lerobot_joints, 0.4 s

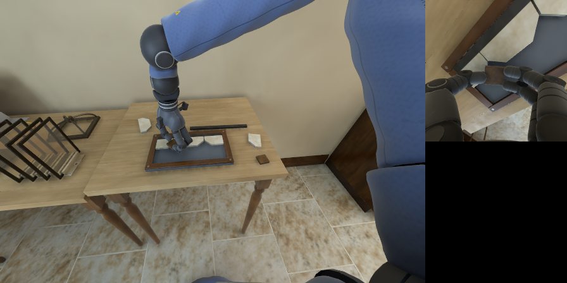R joints 122 14 -111 118 -61 17 -30, 614 91 45, 8 7 -99, -71 -70 -11, 31, tips 0 -30 159, 15 23 161, -15 23 161. Torso joints 482. Base. Head -6 43. Camera 138 -13 484, 73 -8 -68, -11 -99 0
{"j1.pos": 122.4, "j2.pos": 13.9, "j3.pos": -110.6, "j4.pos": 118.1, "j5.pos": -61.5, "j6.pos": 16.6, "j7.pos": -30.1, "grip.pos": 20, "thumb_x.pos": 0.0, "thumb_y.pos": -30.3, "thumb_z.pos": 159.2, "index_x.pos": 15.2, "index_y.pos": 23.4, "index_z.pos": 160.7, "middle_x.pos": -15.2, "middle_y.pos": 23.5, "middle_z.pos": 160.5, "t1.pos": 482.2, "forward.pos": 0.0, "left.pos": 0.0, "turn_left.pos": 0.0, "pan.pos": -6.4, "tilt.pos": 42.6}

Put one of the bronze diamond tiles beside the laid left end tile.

{"j1.pos": 122.1, "j2.pos": 14.2, "j3.pos": -110.9, "j4.pos": 118.4, "j5.pos": -61.5, "j6.pos": 16.5, "j7.pos": -30.5, "grip.pos": 11, "thumb_x.pos": 0.0, "thumb_y.pos": -22.5, "thumb_z.pos": 156.0, "index_x.pos": 15.2, "index_y.pos": 17.3, "index_z.pos": 158.4, "middle_x.pos": -15.2, "middle_y.pos": 17.4, "middle_z.pos": 158.2, "t1.pos": 482.2, "forward.pos": 0.0, "left.pos": -0.1, "turn_left.pos": 0.0, "pan.pos": -6.3, "tilt.pos": 42.6}
